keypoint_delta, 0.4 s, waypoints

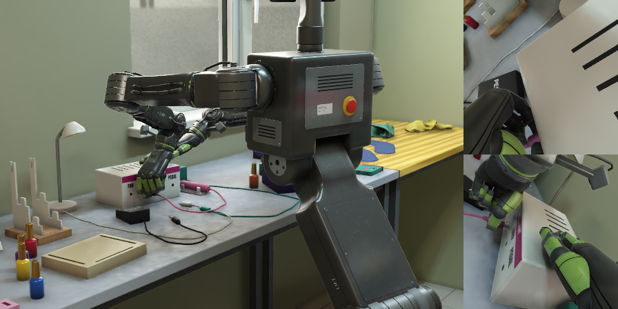R -179 515 2217, -19 96 -19, -87 -25 -42, 30, tips 55 104 75, 26 143 97, 3 154 101, -19 145 97, -40 123 86. L -227 545 2062, 12 98 13, 62 -18 76, 0, tips 14 -37 104, 19 -59 108, 6 -46 63, -10 -43 56, -22 -42 51. Base. Camera 573, 0 20 98, 100 0 0

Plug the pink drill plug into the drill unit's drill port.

R501525489512498499539512508i500500500m509475520r507482516l500500500 L494500509500500502500500502t505483490i504520487m500500500r500500500l500500500 B500500500
